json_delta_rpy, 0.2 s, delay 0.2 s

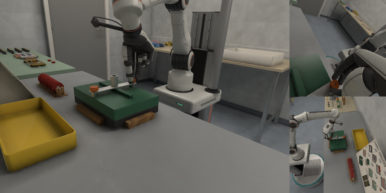R 521 96 935, 0 1 -100, -83 -56 -1, 20, tips 22 45 176, 33 87 177, 8 85 177, -14 58 84, -30 58 76. Camera 1016 686 1145, -65 -67 -35, -73 68 4

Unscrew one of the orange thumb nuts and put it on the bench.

{"arm": {"position": {"x": -0.5, "y": -1.0, "z": -0.8}, "rotation": {"roll": 0.0, "pitch": 0.1, "yaw": 24.9}, "grip": 0.04, "ring": {"ring_x": 0.8, "ring_y": 0.4, "ring_z": -1.0}, "little": {"little_x": -0.5, "little_y": 0.6, "little_z": -1.6}}}
